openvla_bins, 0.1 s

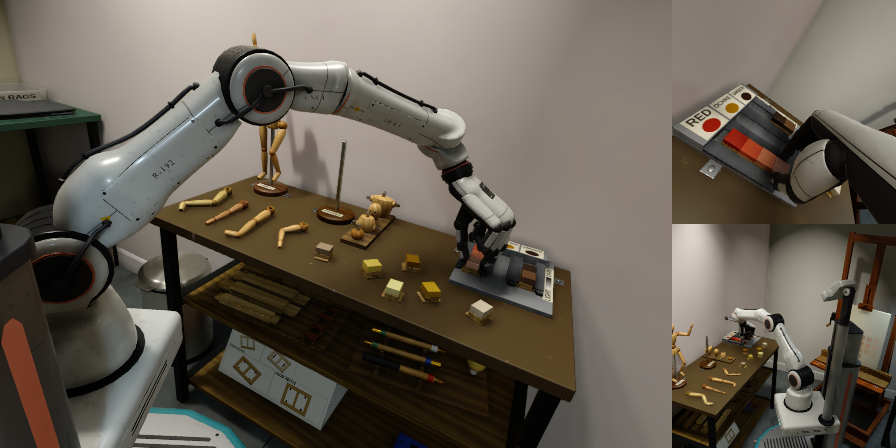R 315 76 868, -11 90 43, 87 30 -40, 9, tips 22 47 176, 22 90 178, 9 64 89, -15 61 79, -31 60 72. Base. Camera 450, 11 -90 -43

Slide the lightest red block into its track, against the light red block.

130 127 130 128 128 128 0 128 128 128 128 128 128 128 128 128 128 128 128 128 128 128 128 128 128
